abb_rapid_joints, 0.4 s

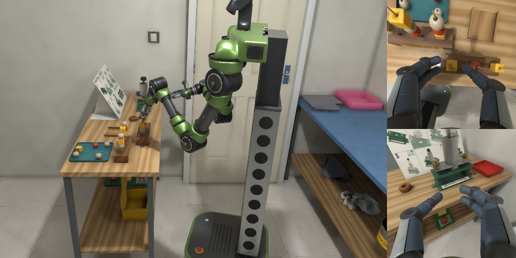R joints 61 7 101 77 -99 29, 502 -555 121, 93 -14 -34, -15 -99 0, 32, tips 0 -26 146, 12 24 147, -12 24 147. L joints -34 19 116 11 -91 134, 543 -61 166, 40 10 -91, 25 -97 0, 40, tips 0 29 146, 12 -28 147, -12 -28 147. Torso joints 554. Base. Camera -45 1581 904, 16 -89 -42, -98 -20 4
T_ROB_R: MoveAbsJ [61.4,7.5,100.6,76.7,-98.9,29.4], vmax, fine, tool0;
T_ROB_R: g_MoveTo 32.1;
T_ROB_R: Set_thumb [0.0,-25.6,145.9];
T_ROB_R: Set_index [11.5,23.5,146.9];
T_ROB_R: Set_middle [-11.5,23.8,146.6];
T_ROB_L: MoveAbsJ [-33.5,19.0,116.5,11.4,-90.7,133.6], vmax, fine, tool0;
T_ROB_L: g_MoveTo 40.0;
T_ROB_L: Set_thumb [0.0,29.0,145.5];
T_ROB_L: Set_index [11.5,-27.9,146.7];
T_ROB_L: Set_middle [-11.5,-28.3,147.0];
Set_torso [553.5];
Set_base [0.0,0.0,0.0];

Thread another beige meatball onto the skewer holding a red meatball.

T_ROB_R: MoveAbsJ [61.4,7.4,100.6,76.7,-98.9,29.4], vmax, fine, tool0;
T_ROB_R: Set_index [11.5,23.6,146.8];
T_ROB_R: Set_middle [-11.5,23.9,146.6];
T_ROB_L: MoveAbsJ [-22.1,26.5,113.5,21.2,-98.1,121.0], vmax, fine, tool0;
T_ROB_L: g_MoveTo 40.2;
T_ROB_L: Set_thumb [0.0,29.5,145.5];
T_ROB_L: Set_index [11.5,-27.3,146.6];
T_ROB_L: Set_middle [-11.5,-28.4,147.0];
